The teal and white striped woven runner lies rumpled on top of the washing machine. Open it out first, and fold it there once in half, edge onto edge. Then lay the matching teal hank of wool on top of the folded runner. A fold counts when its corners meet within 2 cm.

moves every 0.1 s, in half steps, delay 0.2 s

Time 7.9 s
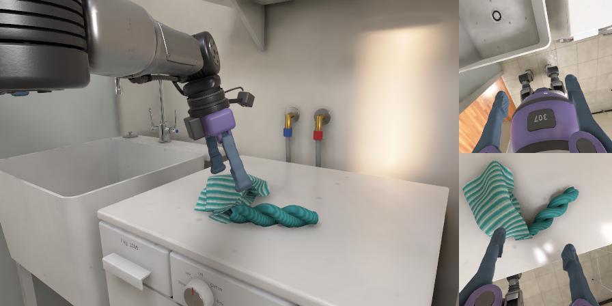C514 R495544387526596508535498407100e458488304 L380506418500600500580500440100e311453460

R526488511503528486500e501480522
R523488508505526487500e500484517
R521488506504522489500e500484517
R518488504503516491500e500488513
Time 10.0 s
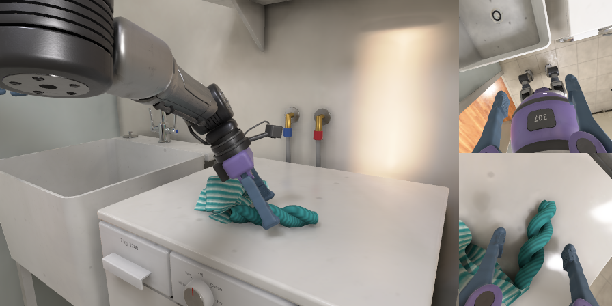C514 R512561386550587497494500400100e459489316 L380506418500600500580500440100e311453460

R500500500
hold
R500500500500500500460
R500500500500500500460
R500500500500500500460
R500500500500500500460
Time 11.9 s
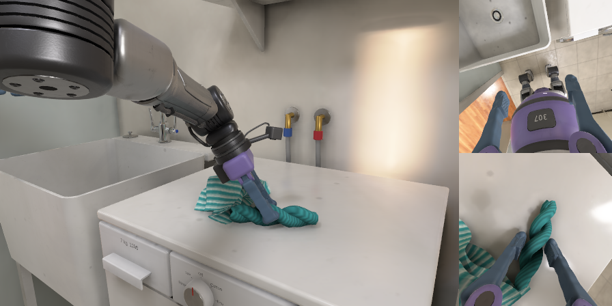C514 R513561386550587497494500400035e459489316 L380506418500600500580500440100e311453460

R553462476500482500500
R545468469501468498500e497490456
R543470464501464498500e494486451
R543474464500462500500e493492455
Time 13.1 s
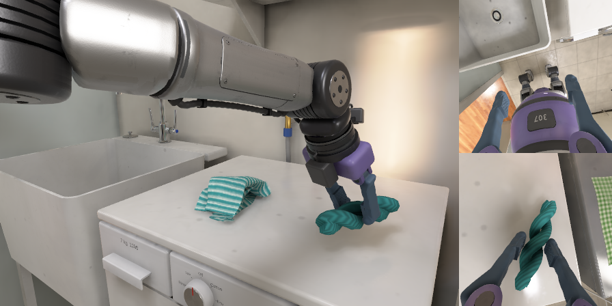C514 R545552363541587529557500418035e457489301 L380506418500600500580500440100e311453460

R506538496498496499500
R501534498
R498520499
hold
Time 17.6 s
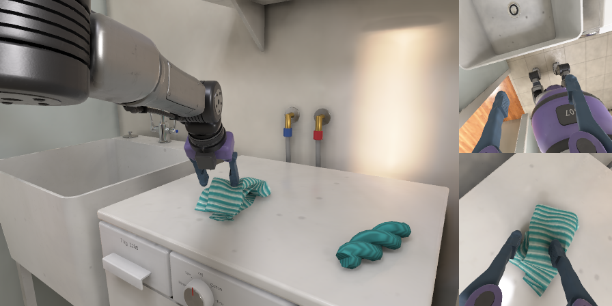C514 R488554411513582556598500478050e458490306 L354506437500600500580500440100e282457472

R500498500502500501460
R500498500502500501460
R498500499500500500460
R498500499500500500490
R500500500500500500495
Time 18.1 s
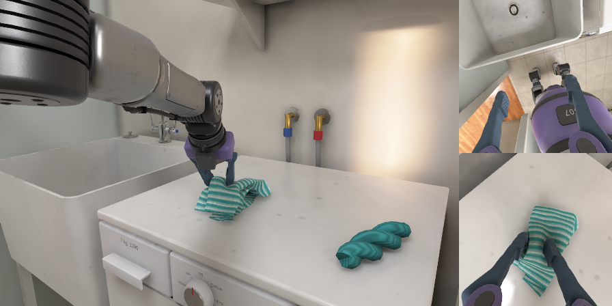C514 R488554411512582556598500478019e458490306 L354506437500600500580500440100e282457472

R502500501500500500494
R500500500500500500481
hold
R500500500
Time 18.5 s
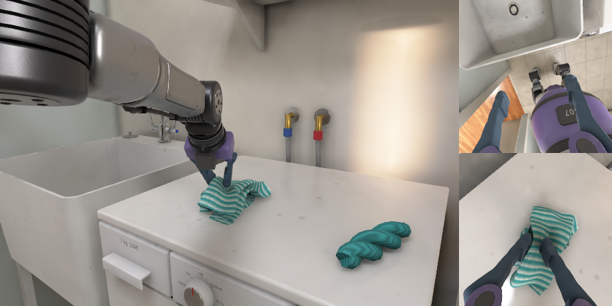C514 R488554411513582556598500478009e458490306 L354506437500600500580500440100e282457472

hold
hold
hold
R493470502501506498500
R484436503501512498500
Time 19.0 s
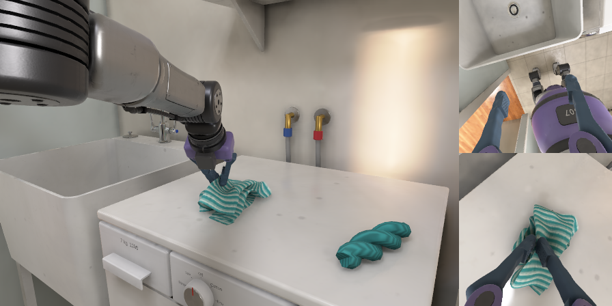C514 R488554411512582556598500478002e458490305 L354506437500600500580500440100e282457472

R479412505503516499500
R476404506504520499500
R476400506503520499500e498470495
R474400508503520499500e498462506
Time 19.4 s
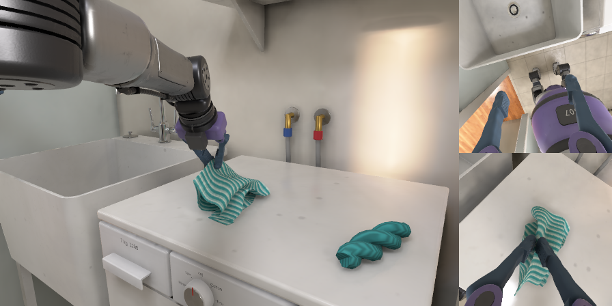C514 R485542412518581556596500470002e458487303 L354506437500600500580500440100e282457472

R465404515503518499500 L500500500
R454410522503516499500
R444420531503514499500
R436428537503512499500
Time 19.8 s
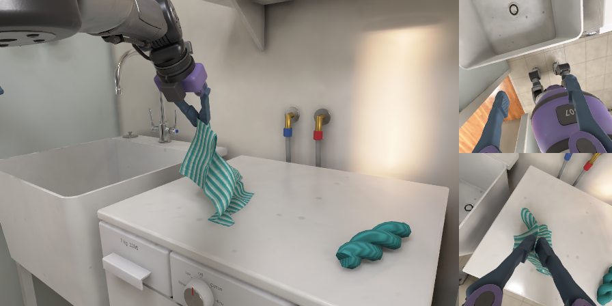C514 R479519414527579555590500456002e457480304 L354506437500600500580500440100e282457472

R433430540503512499500
R433430540503512499500
R433432540503512499500
R431436543503510499500e483448564
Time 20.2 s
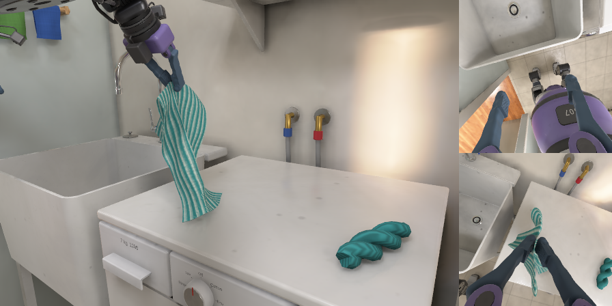C514 R465502422533578553585500447002e457472313 L354506437500600500580500440100e282457472

R425454550500508500500e480450569
R421474555500504500500e477462575
R429490551e478474568
R442496543e480484555
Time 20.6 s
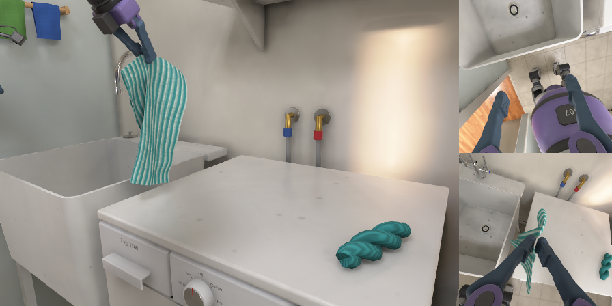C514 R449489431538577551581500441002e454461328 L354506437500600500580500440100e282457472

R466498524502500501500e487490531
R489500507
hold
hold
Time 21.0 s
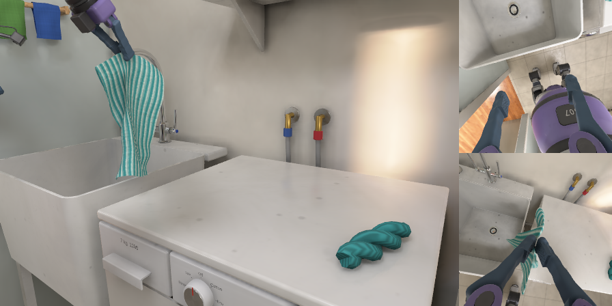C514 R437488440539577551580500440002e450457340 L354506437500600500580500440100e283457472

hold
hold
hold
hold
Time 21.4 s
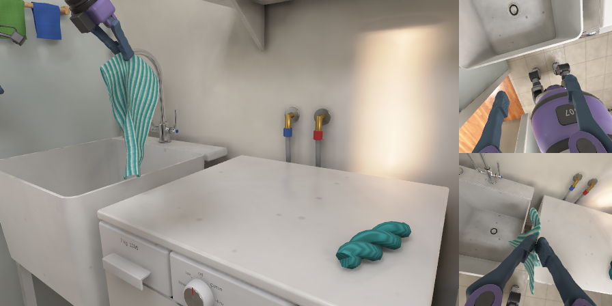C514 R437488440538577552580500440002e450457340 L354506437500600500580500440100e282457472

hold
hold
R500532500
R502566501
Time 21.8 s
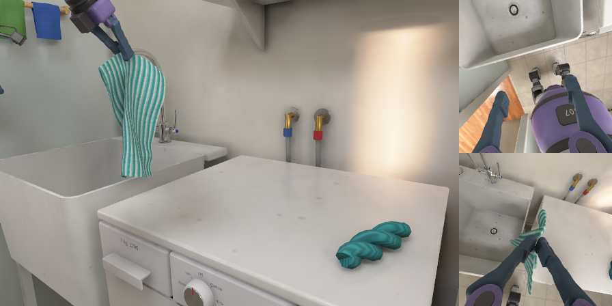C514 R437488440538577552580500440002e450457340 L354506437500600500580500440100e282457472

R502588501
R503598499
R503604497e512540502
R503604499e509536505
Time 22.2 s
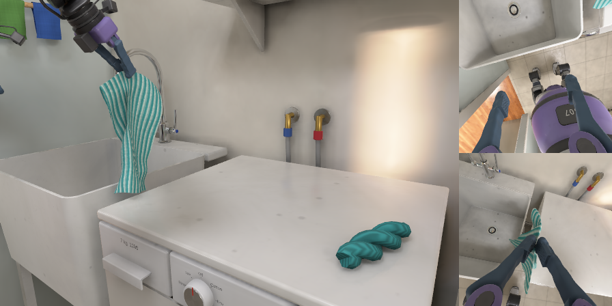C514 R437500441538577552580500440002e452462340 L354506437500600500580500440100e282457472

R501602498
R503602497
R512596491
R521584482
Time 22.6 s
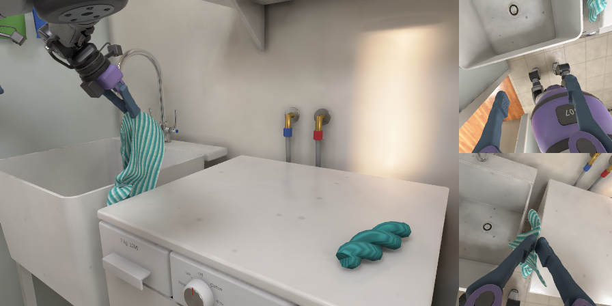C514 R438523440538577552580500440002e454472341 L354506437500600500580500440100e282457472

R536568470e510528472
R549556464
R557546459
R560540456
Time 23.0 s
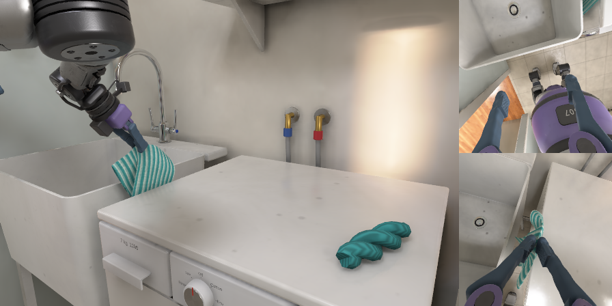C514 R442542436538577552580500440002e456481338 L354506437500600500580500440100e282457472

R562532452
R564524453e505508438
R566520453e502502441
R570518453e499504442
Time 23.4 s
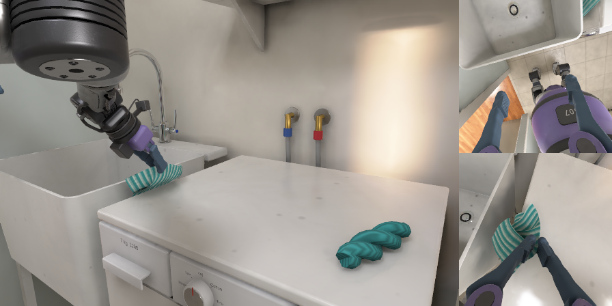C514 R454551428538577552580500441002e459486325 L354506437500600500580500440100e282457472

R572514453e498504446
R571510455
R571508455
R571510455
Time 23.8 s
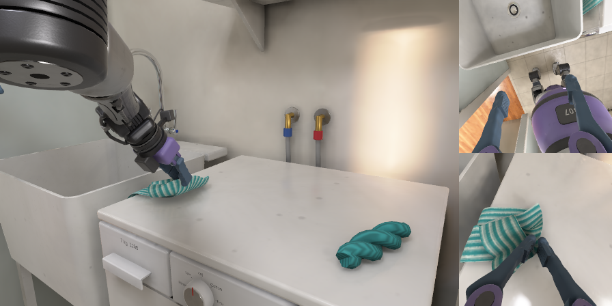C514 R471555416538577552580500441002e459487312 L354506437500600500580500440100e282457472

R568510458
R561510460
R550508467
R539508474e496496488
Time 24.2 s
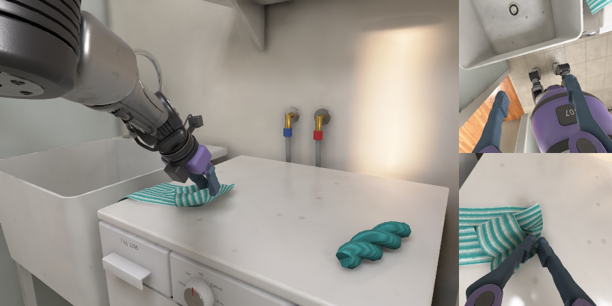C514 R487557406538577552580500441002e457488303 L354506437500600500580500440100e282457472

R533508478
R526508480
R515508488
R506502496
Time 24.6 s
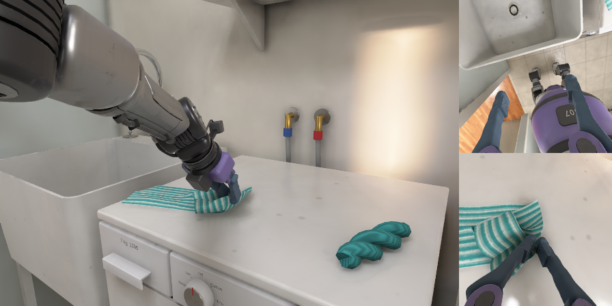C514 R495559400538577552580500441002e457488299 L354506437500600500580500440100e282456472

hold
hold
hold
hold
hold
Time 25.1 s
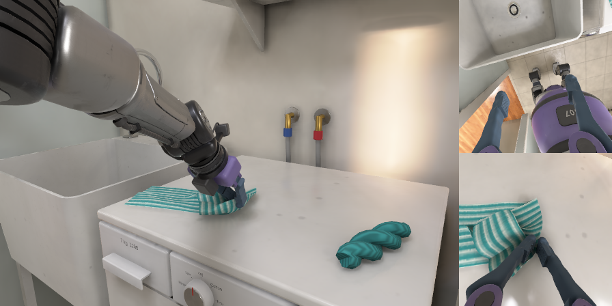C514 R498560398538577552580500440002e456488298 L354506437500600500580500440100e282456472

hold
R500500500500500500523
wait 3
R503500499
R512500491
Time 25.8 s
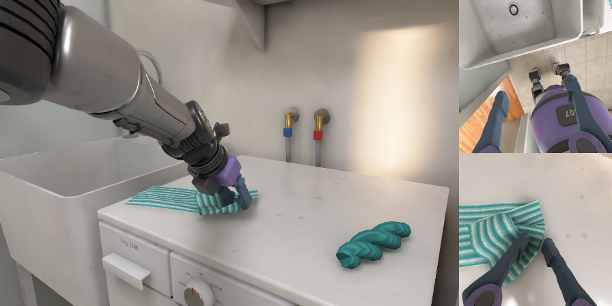C514 R498560398538577552580500440025e456488298 L354506437500600500580500440100e282456472

R521500484
R523498483
R522490485
R517472489
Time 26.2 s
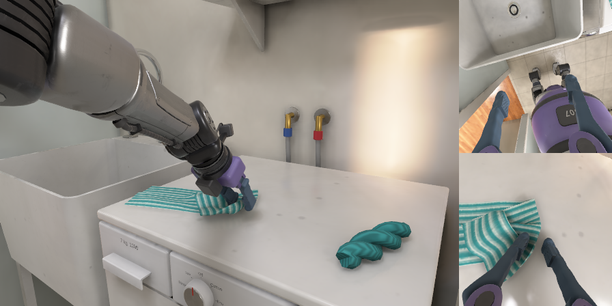C514 R500560396538577552580500440025e456488297 L354506437500600500580500440100e282456472

R506456494
R480454510495500502500
R451460523492500506500
R432470535489500507500e506482525
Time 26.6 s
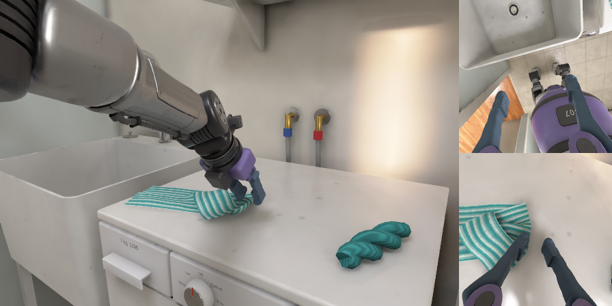C514 R504556394538577552580500440025e455487294 L354506437500600500580500440100e282456472

R422482540488500509500e508476537
R422488540488500509500
R428490534489500507500
R443492528492500506500
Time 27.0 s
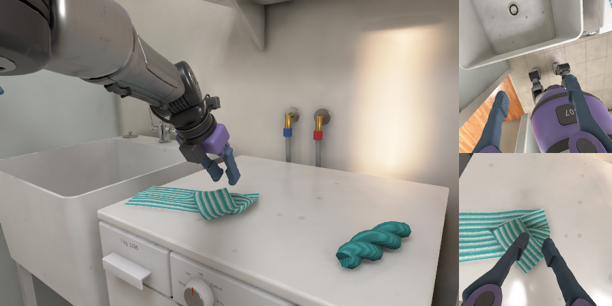C514 R490547401534582546580500440025e456483299 L354506437500600500580500440100e282457472

R461494520494500506500
R479496512
hold
hold
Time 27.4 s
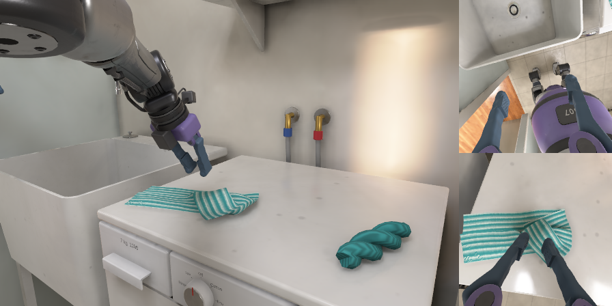C514 R477546407530586540580500440025e458481306 L354506437500600500580500440100e282457472

R500502500500502500487
R497506508499516502500
R494508517499530502500
R493506521497536501500
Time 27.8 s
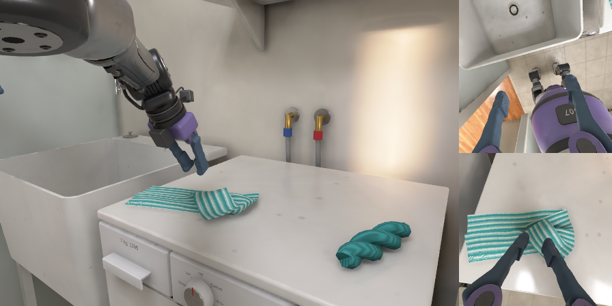C514 R477545408530587540580500440025e458481307 L354506437500600500580500440100e282457472

R491506518497536501500
R491508518497536501500
R491508520497536501500
R491508520499536502500e496490554
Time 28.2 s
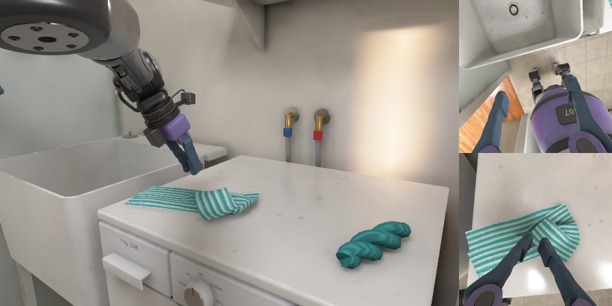C514 R475547411537588531565500424012e458480317 L354506437500600500580500440100e282457472

R491508518499538504500
R491506518497538503500
R491508520497536501500
R491508520497536501500
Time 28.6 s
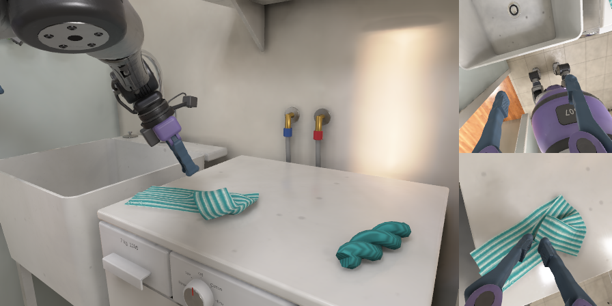C514 R473549416543589517538500407012e458478329 L354506437500600500580500440100e282457472

R489508517497536501500
R489508517499536502500
R489508519499536504500
R489506519497536503500
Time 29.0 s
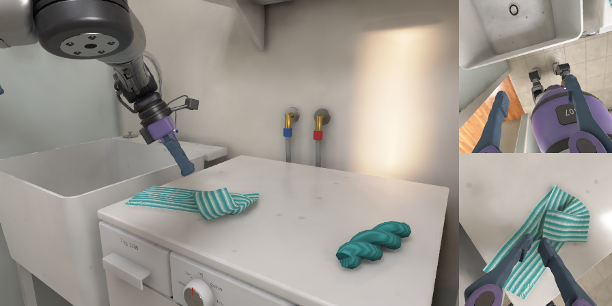C514 R471550420544590503510498401012e455479342 L354506437500600500580500440100e282457472

R489508519497534501500
R489512517499534502500
R493516514499530502500
R495528509497518501500
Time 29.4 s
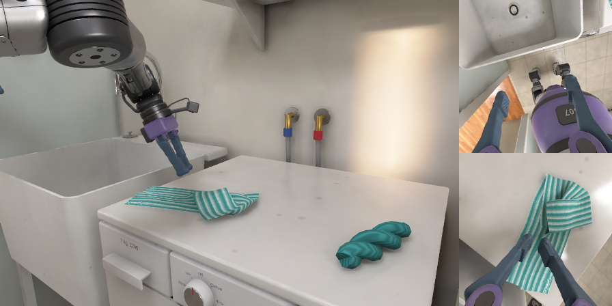C514 R468552424541590489482496402012e451482353 L354506437500600500580500440100e282457472

R499538504
R500540500
R500534500
R500520500
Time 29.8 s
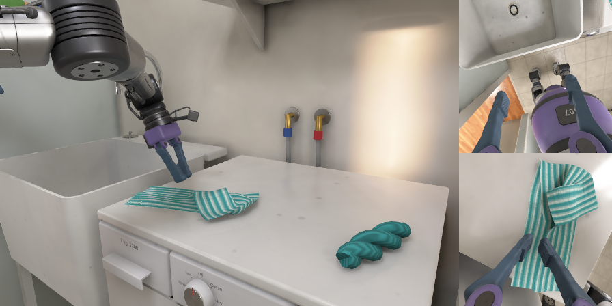C514 R467557426538591482468495405012e449486359 L354506437500600500580500440100e282457472

hold
R500500500
hold
hold
R500502500
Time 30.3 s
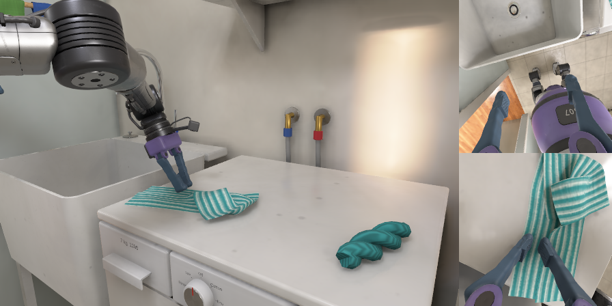C514 R467563426539591482468495405012e448488360 L354506437500600500580500440100e282457472

R500504500
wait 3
R500502500
R500504500
hold
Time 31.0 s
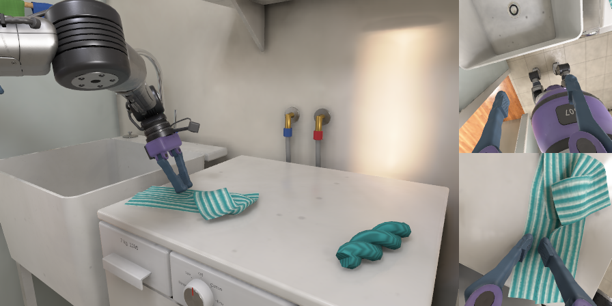C514 R467563426539591482468495405012e448489360 L354506437500600500580500440100e282457472

hold
hold
R500502500
R500504500
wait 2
R493504478500500500540e511490483 Le500498500
R486504457500500500540e518486466
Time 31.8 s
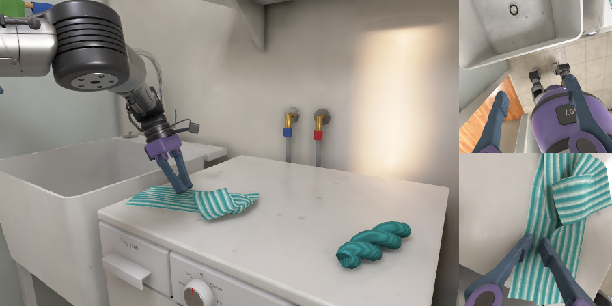C514 R467564426539591483468495405012e448489360 L354506437500600500580500440100e282457472

R485504452500500500540
R488506462500500500540
R494510475497500501540
R497510484497500501540
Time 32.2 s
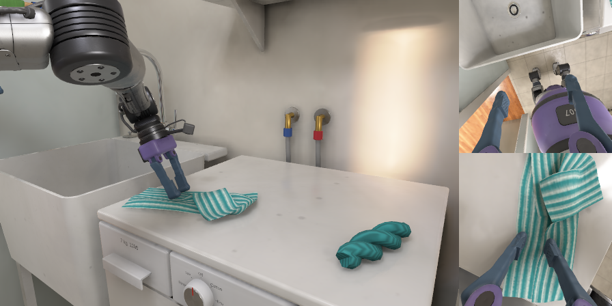C514 R465563420539590484468497405045e451486354 L354506437500600500580500440100e282457472

R499510491497500501531
R501500496
R501472498
R503444499
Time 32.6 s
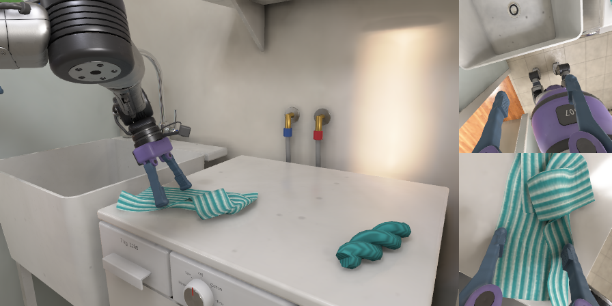C514 R464564416539591484468497405100e453486351 L354506437500600500580500440100e282457472

R505440498500488500500
R509456493501476498500
R514474490501468498500
R516484491503464499500
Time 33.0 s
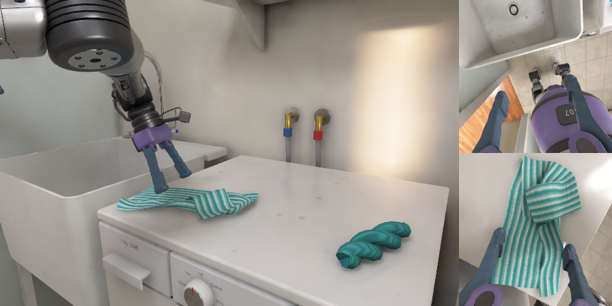C514 R464555416540591485472496404100e453482348 L354506437500600500580500440100e282457472

R516488491503464499500
R514488490503464497500
R513490492501464496500e508490460
R514490490501464498500e507490458
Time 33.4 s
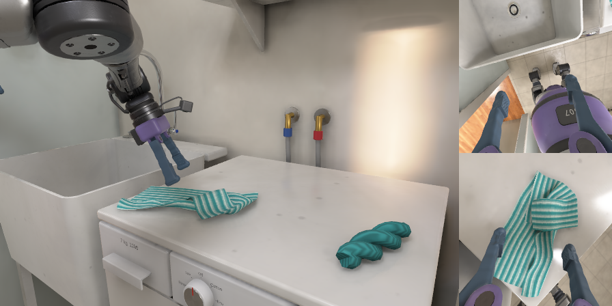C514 R467550414543590497498498400100e456479339 L354506437500600500580500440100e282457472

R514488490503464499500e506494453
R514488490503464499500
R514486490503464497500
R513488492503466497500
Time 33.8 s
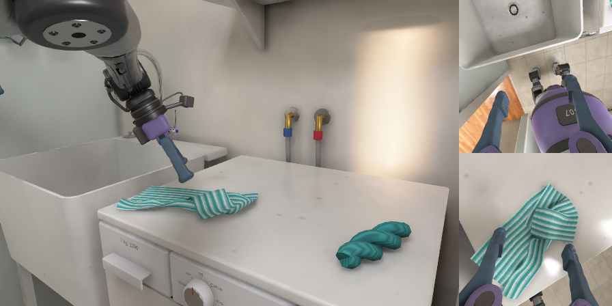C514 R470548411544589511526499403100e458477329 L354506437500600500580500440100e282457472

R508494494501480498500
R503498499500494500500
hold
hold
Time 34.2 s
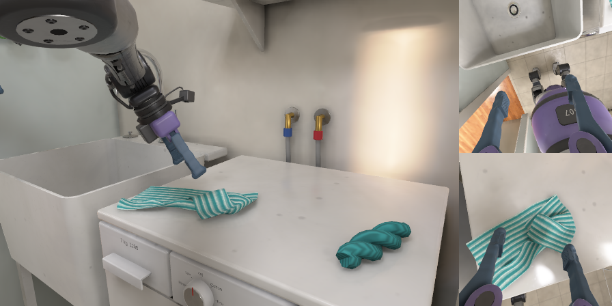C514 R473545410542588522547500412100e458478320 L354506437500600500580500440100e282457472

R516516508500516500460
R532530518500532500460
R534536523502536501460
R531534522502534501460
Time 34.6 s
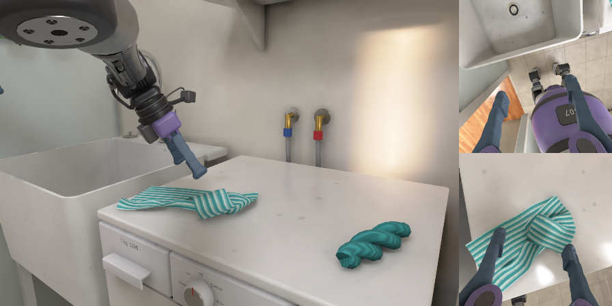C514 R474546410542588522546500411100e458478322 L354506437500600500580500440100e282457472

R522532514500524500465
R513532507500514500500
R506530502
R502528501e499504510
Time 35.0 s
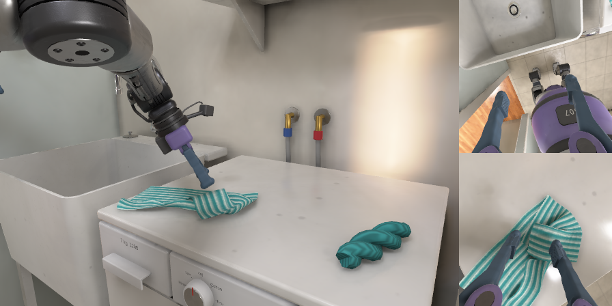C514 R481554415546588510521501402044e458482333 L354506437500600500580500440100e282457472

R500528500
R500526500
R498516499
hold
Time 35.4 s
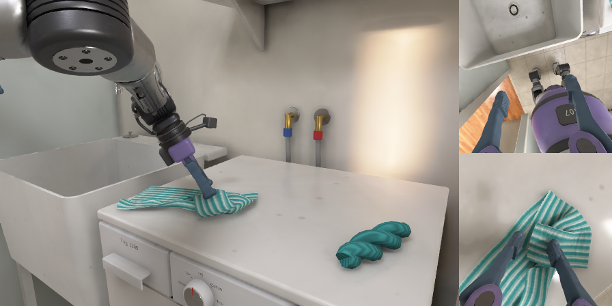C514 R482560415546588509518501402043e457484335 L354506437500600500580500440100e282457472

hold
hold
hold
hold
